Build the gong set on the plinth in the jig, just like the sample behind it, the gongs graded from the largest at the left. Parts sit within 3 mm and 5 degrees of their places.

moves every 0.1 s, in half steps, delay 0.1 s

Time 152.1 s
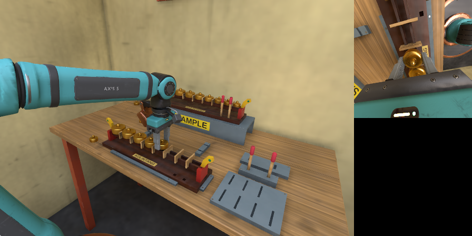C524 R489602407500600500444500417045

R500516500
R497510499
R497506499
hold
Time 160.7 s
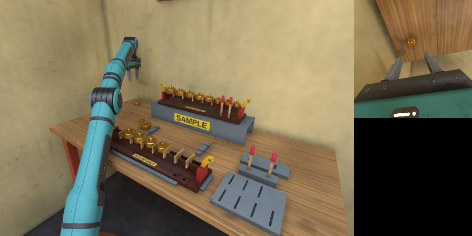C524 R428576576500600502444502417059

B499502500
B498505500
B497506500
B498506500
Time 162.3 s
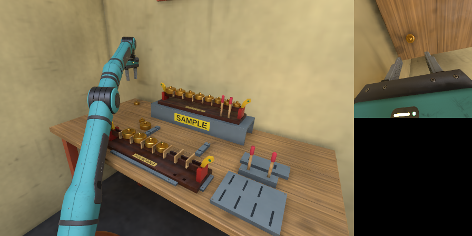C524 R424576579500600502444502417059

B498504500
B498504500
B498504500
B498504500
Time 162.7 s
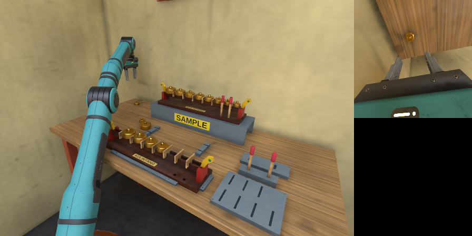C524 R422576580500600502444502417059

R500496496 B498504500
B498504500
B498505500
B498505500
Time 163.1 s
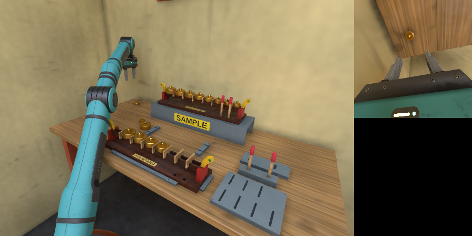C524 R421576581500600502444502417059

B498505500
B498505500
B498505500
B498505500
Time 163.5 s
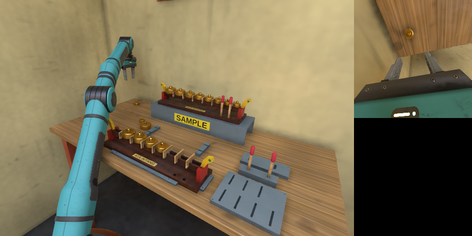C524 R419576583500600502444502417059

B498505500
B498505500
B498505500
B497505500
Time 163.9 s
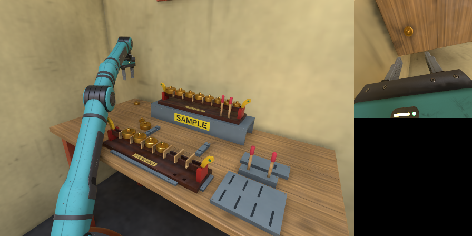C524 R417576584500600502444502417059

B497505500
B498504500
B498504500
B498504500
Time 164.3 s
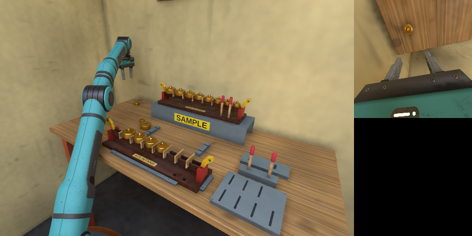C524 R415576585500600502444502417059

B498505500
B498504500
B499504500
B499504500
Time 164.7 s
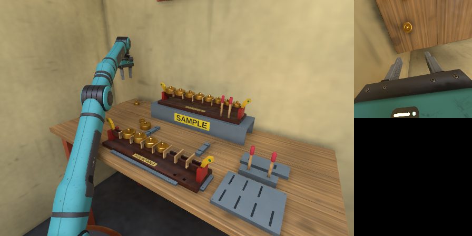C524 R414576586500600502444502417059

B498504500
B498503500
B499502500
B499502500
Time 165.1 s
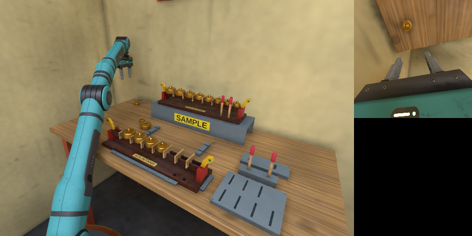C524 R412576587500600502444502417059

B499502500
B499502500
B499502500
hold
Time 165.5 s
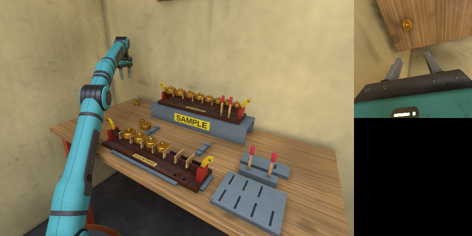C524 R412576588500600502444502417059

hold
hold
B500501500
hold
hold
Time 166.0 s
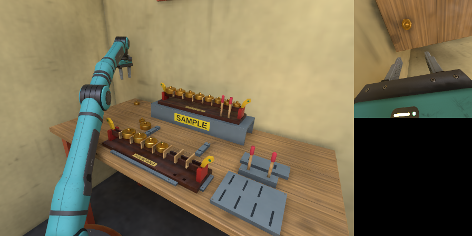C524 R411576588500600502444502417059

hold
R506508493
R511522491
R522544486
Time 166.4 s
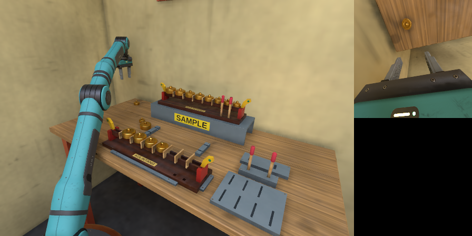C524 R411576588500600502444502417059

R532564479500500500500
R544586475
R551600471498500501500
R553604471
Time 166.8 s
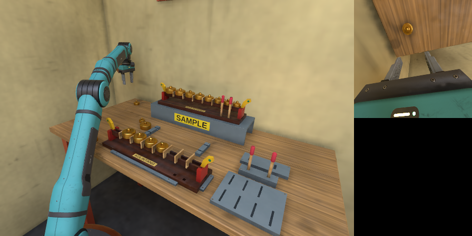C524 R417589585500600501444501417059

R551602471
R544588475
R537572480
R528552484
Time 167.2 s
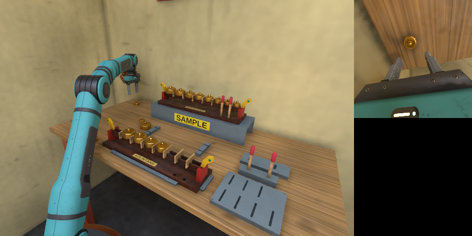C524 R426605581500600500444500417059

R519534488499500498500
R510518493
R505508496
R501500497500500500500
